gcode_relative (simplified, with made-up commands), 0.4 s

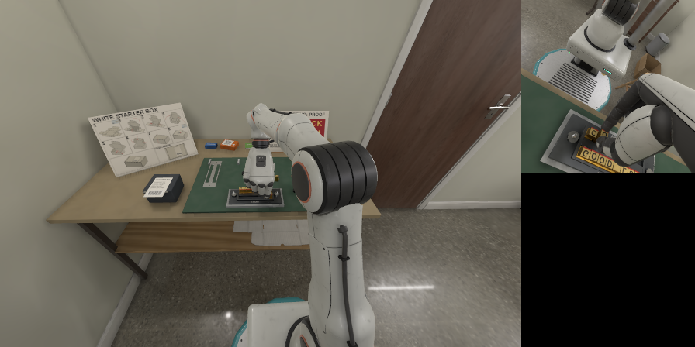R 521 108 71, 13 -3 -99, -99 9 -13, 0, tips 20 51 176, 23 81 177, 10 64 89, -15 61 79, -31 60 72. Base. Head -3 40. Camera 27 153 590, 77 -3 -64, -4 -100 0

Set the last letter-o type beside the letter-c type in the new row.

G91 G1 X5.3 Y-1.7 Z-3.5 A-2.9 B5.8 C-0.7 S0.1
